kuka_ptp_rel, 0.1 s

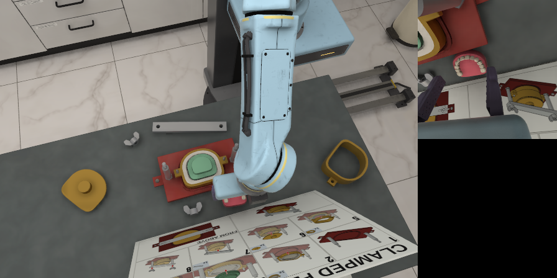R joints 43 43 22 89 -36 61 -26, 557 -273 43, -1 0 -100, 8 100 0, 67. Torso joints 502. Camera 688 -409 708, -38 12 -92, 27 96 1

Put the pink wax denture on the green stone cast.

PTP_REL {A1 -0.25, A2 0.37, A3 -0.21, A4 -0.12, A5 0.05, A6 -0.34, A7 0.57}
